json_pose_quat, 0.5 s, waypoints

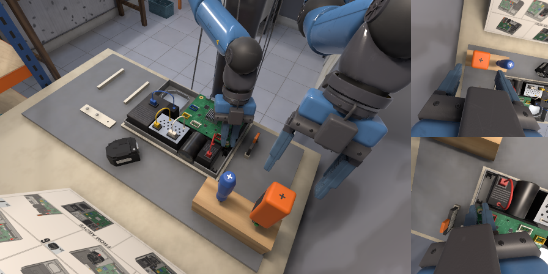R 547 140 80, 32 12 -94, 34 -94 0, 14. L 695 264 266, 40 -7 -91, -18 -98 0, 72. Camera 888 158 564, -55 -13 -82, -35 93 9
{"right": {"position": [0.547, 0.140, 0.080], "rotation": [0.030, -0.970, -0.169, -0.171], "gripper": 0.014}, "left": {"position": [0.695, 0.264, 0.266], "rotation": [0.019, 0.974, -0.087, 0.207], "gripper": 0.072}}

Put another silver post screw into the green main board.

{"right": {"position": [0.541, 0.101, 0.140]}}
